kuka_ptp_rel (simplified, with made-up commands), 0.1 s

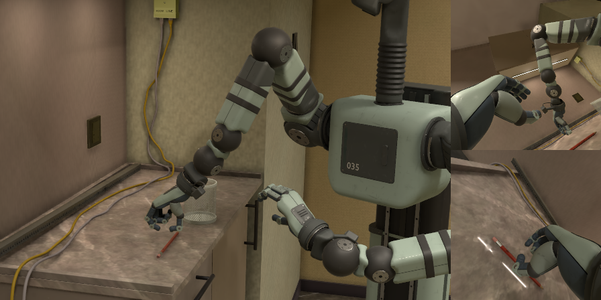R joints 139 -10 -10 124 18 4 58, 452 -335 47, 0 -1 -100, 52 -85 1, 11, tips 14 23 90, 14 57 91, 5 36 62, -8 34 55. L joints 63 41 93 98 -22 -45 -87, 436 -29 174, -21 -94 -25, -16 29 -94, 36, tips 12 -15 104, 17 -64 105, 3 -63 106, -10 -64 102. Torso joints 698. Camera 1569 872 609, -72 -66 -22, -68 73 2

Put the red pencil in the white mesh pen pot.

R: PTP_REL {A1 -0.67, A2 0.01, A3 0.07, A4 -0.08, A5 0.13, A6 0.49, A7 0.35}
R: GRIP(15.3)
R: SET_thumb({thumb_x 0.4, thumb_y 1.1, thumb_z 0.0})
R: SET_index({index_x -0.1, index_y 1.2, index_z 0.4})
R: SET_ring({ring_x -1.0, ring_y -0.2, ring_z -0.2})
L: GRIP(36.5)
